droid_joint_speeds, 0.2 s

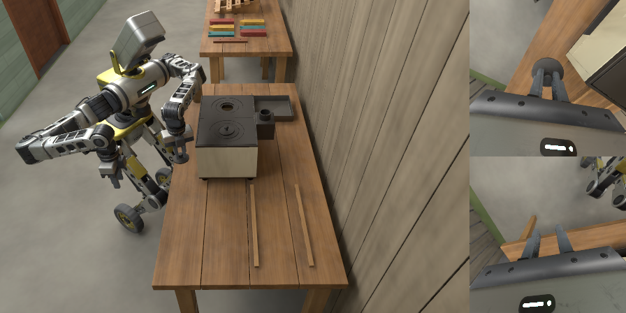R joints 125 86 -105 115 -79 108 -4, 331 -400 198, -1 0 -100, -55 84 0, 31. L joints 108 -22 -94 48 -71 93 35, 425 -170 193, 0 0 -100, 57 82 0, 17. Torso joints 226. Base. Camera 1127 -850 1065, -40 61 -68, 84 55 -1

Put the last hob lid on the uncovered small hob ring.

[0.00, 0.00, 0.00, 0.00, 0.00, 0.00, 0.00, 0.72, 0.41, 0.32, 0.25, 0.20, 0.17, 0.40, -0.02, 1.00, 0.000, 0.000, 0.000, 0.00]
